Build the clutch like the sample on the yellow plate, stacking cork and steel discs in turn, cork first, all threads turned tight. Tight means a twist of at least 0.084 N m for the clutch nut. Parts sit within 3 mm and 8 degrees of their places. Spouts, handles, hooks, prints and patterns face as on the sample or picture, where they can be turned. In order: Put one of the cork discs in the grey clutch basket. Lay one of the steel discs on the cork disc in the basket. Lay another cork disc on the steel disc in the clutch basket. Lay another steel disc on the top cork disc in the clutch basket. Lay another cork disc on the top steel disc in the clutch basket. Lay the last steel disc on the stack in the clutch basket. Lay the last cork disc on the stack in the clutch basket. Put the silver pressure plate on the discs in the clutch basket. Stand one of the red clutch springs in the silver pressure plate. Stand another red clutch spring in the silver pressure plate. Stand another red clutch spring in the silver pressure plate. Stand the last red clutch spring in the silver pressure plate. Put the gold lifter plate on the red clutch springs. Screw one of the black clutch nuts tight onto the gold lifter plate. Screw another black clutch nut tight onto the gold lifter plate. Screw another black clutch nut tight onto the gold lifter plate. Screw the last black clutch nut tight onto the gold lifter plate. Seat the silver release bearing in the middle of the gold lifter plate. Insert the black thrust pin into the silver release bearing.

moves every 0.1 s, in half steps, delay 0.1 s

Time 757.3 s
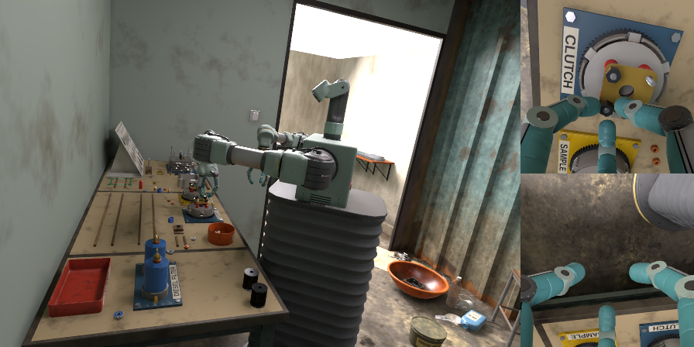C513 R510601630500600500467500406050t500467647i528517646m472516646e562552676 L452609583500600500462500407017t500517647i514492646m486492646e461547513

L502502497500464500500t500496500i498501501m502501501
Lt500495500i496502501m504502501
Lt500494500i496502500
Lt500495500i495503500m505503500
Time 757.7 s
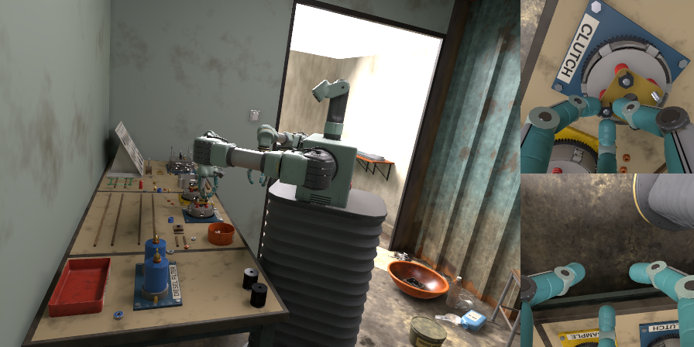C513 R510601630500600500467500406050t500467647i528517646m472516646e562552676 L452610583500600500482500402012t500513647i513493647m488493647e461548513

Lt500500499i499501499m504502499
Lt500495497i493504496m507504496
Lt500490494i487508491m513508491
Li487507492
L502498497i488507493m512507493
L502498497500502500500t500489495i487508493m513507492
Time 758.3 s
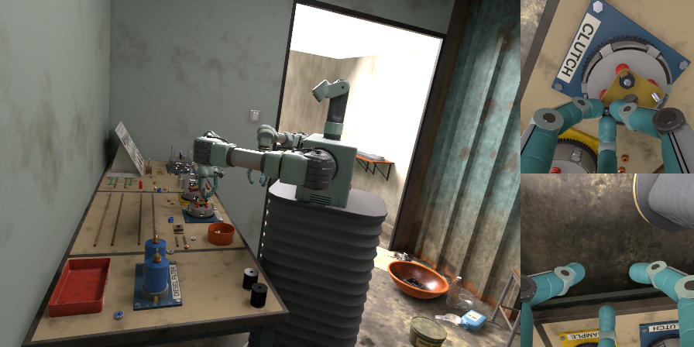C513 R510601630500600500467500406050t500467647i528517646m472516646e562552676 L452610583500600500483500402007t500511646i511494646m490495646e461548513

L502500497500510500500
L502502497500524500500t500495498i494504497m507503496
L500504496500562500500i494503497m506503497
L500504496500600500500t500497499i493503496m507504496
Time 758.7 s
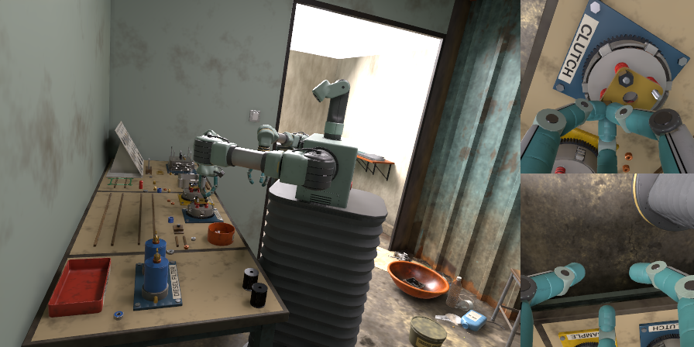C513 R510601630500600500467500406050t500467647i528517646m472516646e562552676 L452609583499600500472500404000t500507644i508496645m493496645e461547513

L500504496500632500500t500497498i492504495m508505495
L500504496500648500500t500496498i491505495m509505495
L500504496498654499500t500495497i490506494m510506494
L500504496497656501500t500494497i489506493m511506493
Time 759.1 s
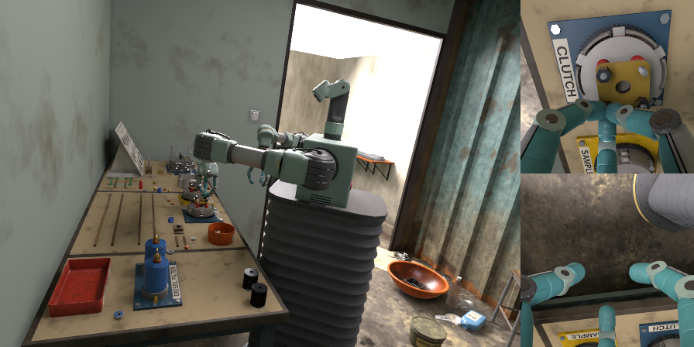C513 R510601630500600500467500406050t500467647i528517646m472516646e562552676 L452609583500600500421500438000t500507644i508496645m493496645e461544513

L500504496499656502500t500493497i488507493m512507493
L500504496500656500500t500492496i487507492m513508492
L500504496500656500500t500492495i486508491m514508491
L500504496500656500500t500491495i485508490m515509490
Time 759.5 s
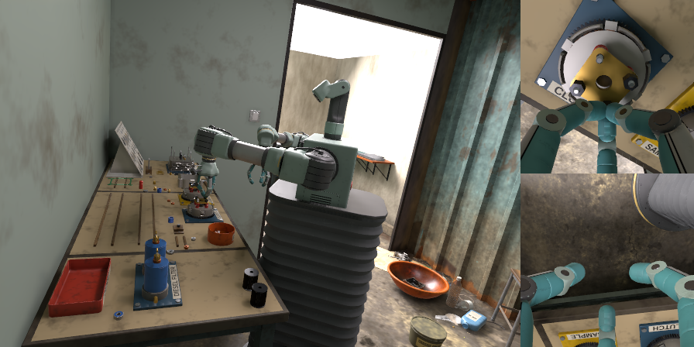C513 R510601630500600500467500406050t500467647i528517646m472516646e562552676 L452609583500600500403500526000t500506644i508496645m493496645e461539514

L500504496500656500500t500490494i484509489m516509489e503494511
L499504497499656502500t500489494i483510488m517510488
L499504497499656502500t500489493i482510487m518510487
L499504497499658502500t500488492m519511486
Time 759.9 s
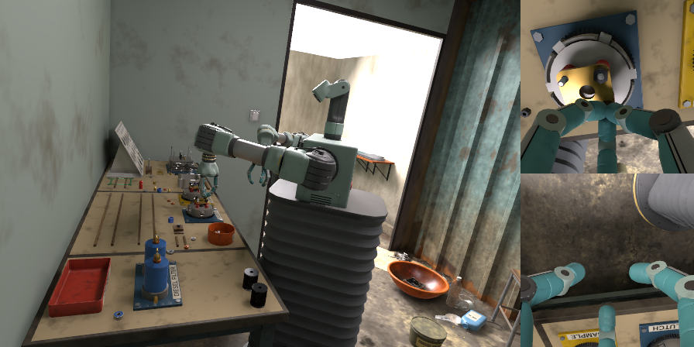C513 R510601630500600500467500406050t500467647i528517646m472516646e562552676 L452609583500600500454500589000t500506644i508496645m493496645e462537514

L499504497500658500500t500487492i480511486
L499504497500658500500t500486492i480511485m521512485
L499504497500656500500t500485491i479512484m521512484
L499504497500656500500i478512483m522513483
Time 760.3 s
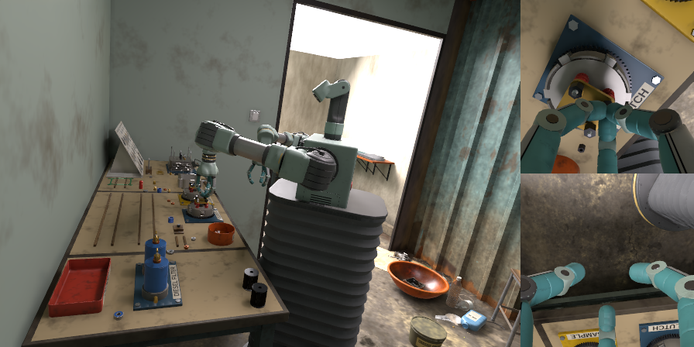C513 R510601630500600500467500406050t500467647i528517646m472516646e562552676 L452609583500600500534500594000t500506644i508496645m493496645e462535515

L499504497500656500500
L501504498500656500500
L501504498500656500500
L501504498500656500500
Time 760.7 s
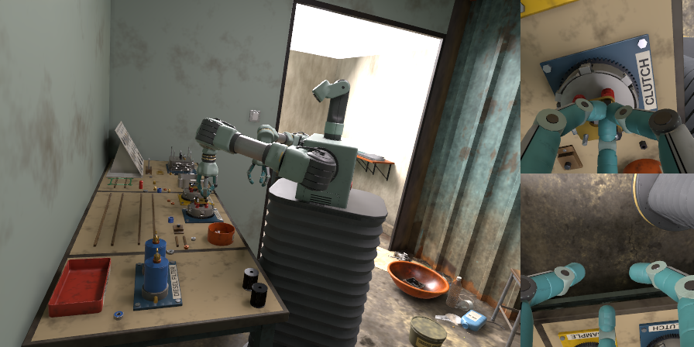C513 R510601630500600500467500406050t500467647i528517646m472516646e562552676 L452609583500600500592500539000t500506644i508496645m493496645e463533515

L501504498500658500500
L501504498500654500500
L502504497500636500500
L502504497500610500500t500485490i478512483m522513482
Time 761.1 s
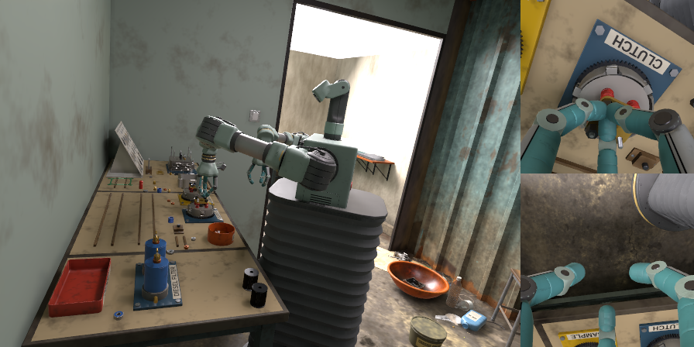C513 R510601630500600500467500406050t500467647i528517646m472516646e562552676 L452609583500600500592500460000t500506644i508496645m493496645e463531516

L502502497500572500500t500489493i483509487m517510487
Lt500500499i495502496m504502496
L502498497500510500500t500509502i505496501m494496501
L502496497500490500500t500511503i507495502m492495502
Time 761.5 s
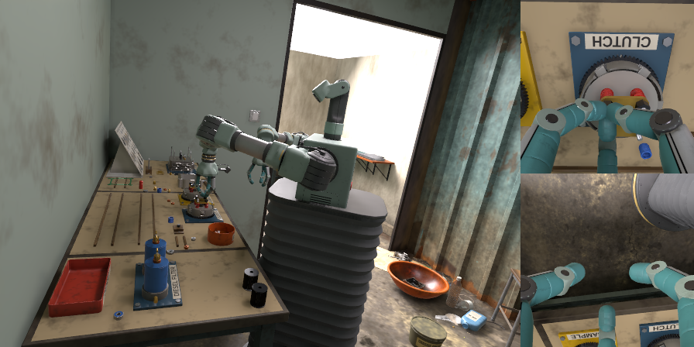C513 R510601630500600500467500406050t500467647i528517646m472516646e562552676 L452610583500600500575500434001t500507644i508496644m493496644e463531516

L502494497500460500500t500512504i509494503m491495503
L502496497502428501500i505497502m495497502
L504496498502396501500t500501500i501499500m499499500
L504498498502374501500
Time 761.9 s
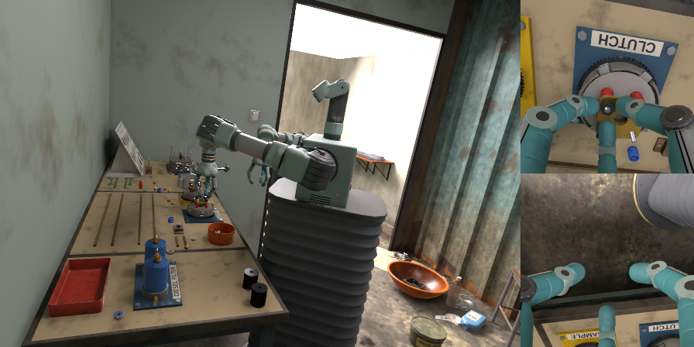C513 R510601630500600500467500406050t500467647i528517646m472516646e562552676 L452609583500600500592500460020t500519647i515491647m485491647e463531516

L504498498500362500500e498518503
L501498498500356500500t500499500
L501498498500354500500
L499496497500354500500
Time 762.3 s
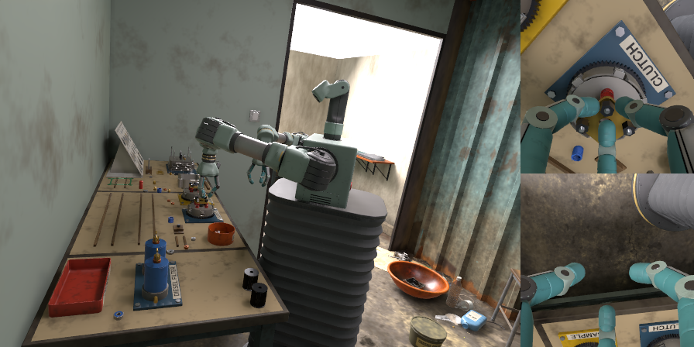C513 R510601630500600500467500406050t500467647i528517646m472516646e562552676 L452609583500600500595500533018t500517647i515491646m486491646e463533515

L502496497500354500500
L502496497502354501500
L502498497502354501500
L502498497502354501500
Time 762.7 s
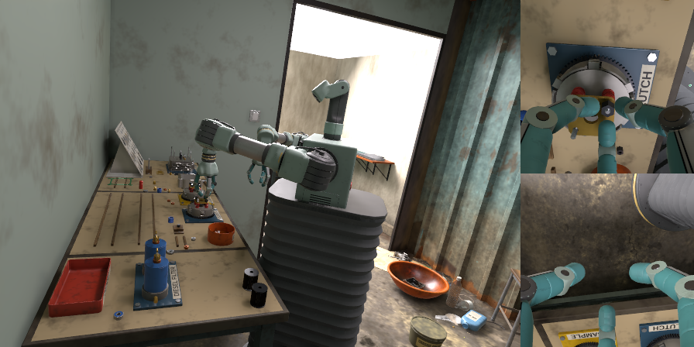C513 R510601630500600500467500406050t500467647i528517646m472516646e562552676 L452609583500600500553500585018t500517647i515491646m486491646e463534515

L502498497500354500500
L502498497500354500500
L502496497500354500500
L502498497500354500500e497526501
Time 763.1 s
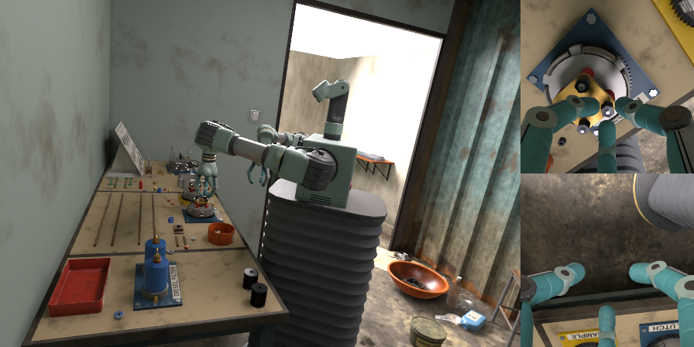C513 R510601630500600500467500406050t500467647i528517646m472516646e562552676 L452609583500600500468500595018t500517647i515491646m486491646e462536515

L502496497500352500500
L504498498502352501500
L501498498502352501500
L504498498500354500500
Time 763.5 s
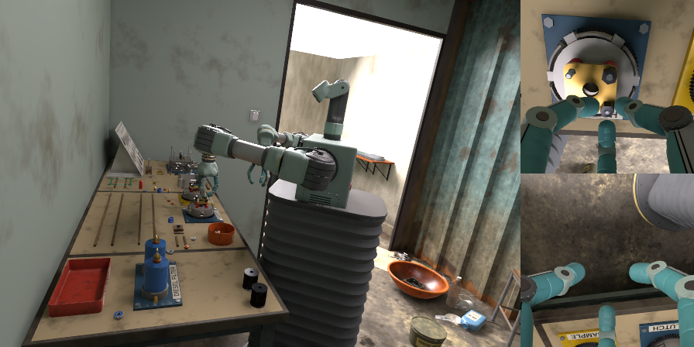C513 R510601630500600500467500406050t500467647i528517646m472516646e562552676 L452609583500600500410500544018t500517647i515491646m486491646e461539514

L502498497500354500500
L502498497500354500500
L501496498500354500500
L502498497500354500500
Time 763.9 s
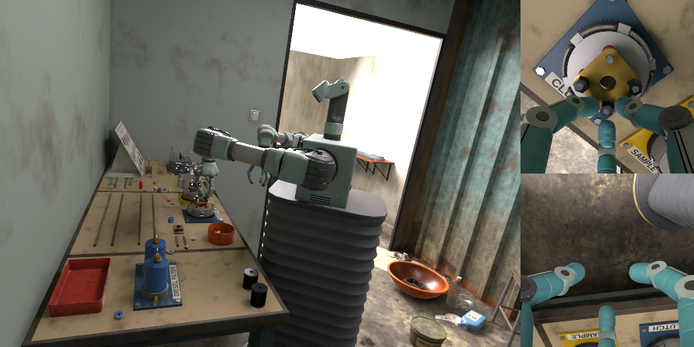C513 R510601630500600500467500406050t500467647i528517646m472516646e562552676 L452609583500600500405500468018t500517647i515491646m486491646e461542514

L502498497502354501500
L502498497502356501500
L502500497502378501500
L502502497500406500500
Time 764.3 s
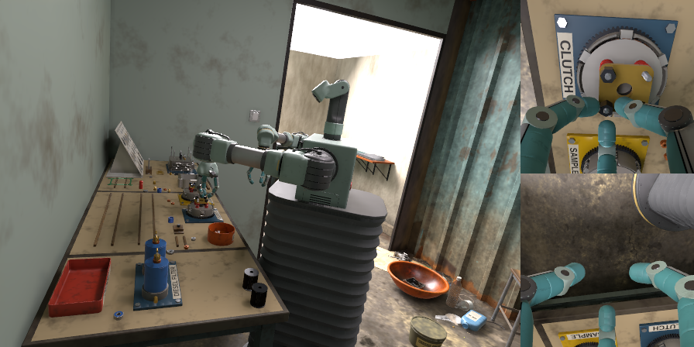C513 R510601630500600500467500406050t500467647i528517646m472516646e562552676 L452609583500600500446500416018t500517647i515491646m486491646e461544513

L501502498500440500500
L501502498500464500500t500496499i498502500m502501500
Lt500495500i497503501m503502501
Lt500495500i496502500m503502500
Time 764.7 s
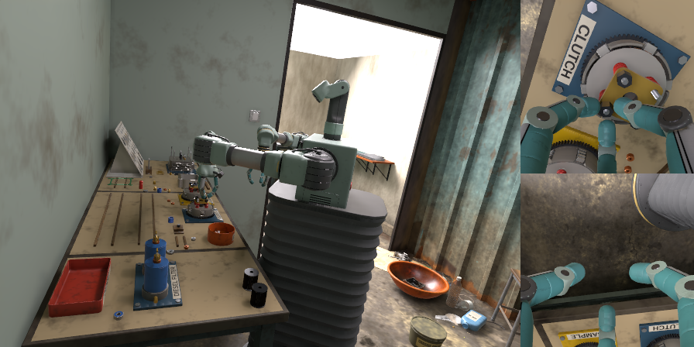C513 R510601630500600500467500406050t500467647i528517646m472516646e562552676 L452610583500600500478500402014t500514646i513492647m487492647e461547513

Lt500496500i496502500m504503500
L502498497t500501500i499500500m505503500
hold
Lt500492496i490506494m508505494
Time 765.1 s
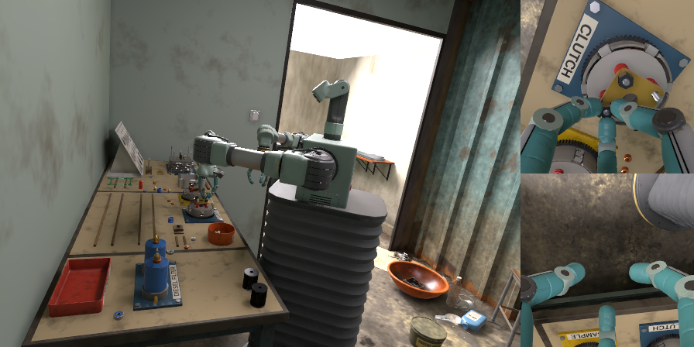C513 R510601630500600500467500406050t500467647i528517646m472516646e562552676 L452610583500600500479500402010t500514647i512493647m490494648e461547513

Lt500484492i481511488m517510488
Lt500481490i477513484m521512484
L502498497500502500500t500483491i479512486m520511486
L502504497500510500500t500490494i484509489m515508489
L502504497500524500500t500489494i483510489m516509489
